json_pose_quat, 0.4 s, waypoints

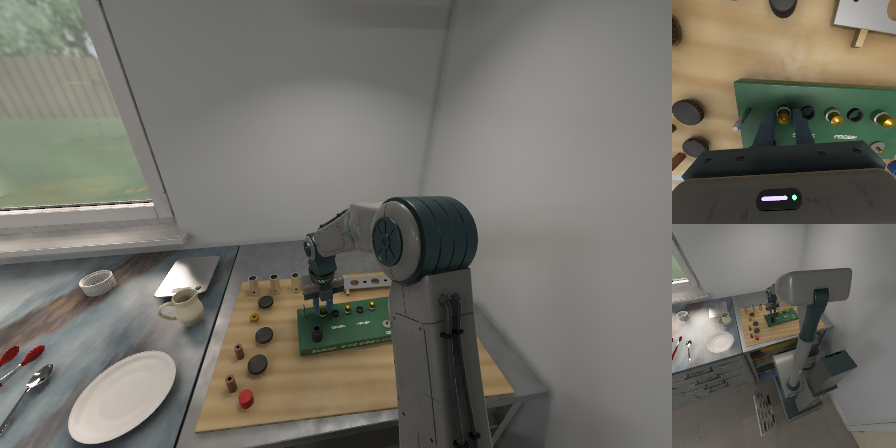R 536 100 971, 0 1 -100, 18 -98 -1, 25. Base. Camera 14 137 1539, 87 -13 -48, -14 -99 0
{"arm": {"position": [0.536, 0.100, 0.971], "rotation": [0.003, -0.996, -0.090, -0.002], "gripper": 0.025}, "base": [0.000, 0.000, 0.000]}

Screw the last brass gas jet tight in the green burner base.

{"arm": {"rotation": [0.003, -1.000, -0.023, -0.002], "gripper": 0.009}}
